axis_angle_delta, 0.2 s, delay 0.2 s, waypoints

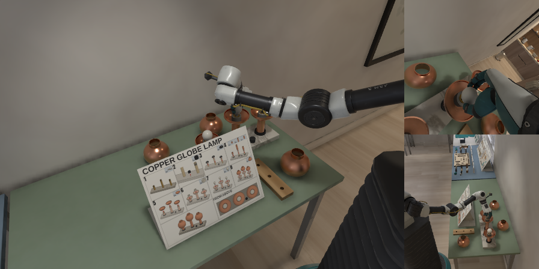R 547 -477 231, 0 -1 -100, -37 -93 1, 37, tips 14 19 124, 24 70 125, 6 71 125, -10 42 57, -22 42 51. Base. Camera 467 458 857, 19 -75 -64, -98 -21 -5

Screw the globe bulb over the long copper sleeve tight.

position: 0.0 0.0 0.1; rotation: 0.03 0.07 -1.00 6.1; gripper: 4.0; thumb: 0.0 -0.3 0.0; index: 0.0 0.3 0.0; middle: 0.0 0.3 0.0; ring: -0.1 0.0 -0.1; little: 0.0 0.0 0.1
base: 0.0 0.0 0.0
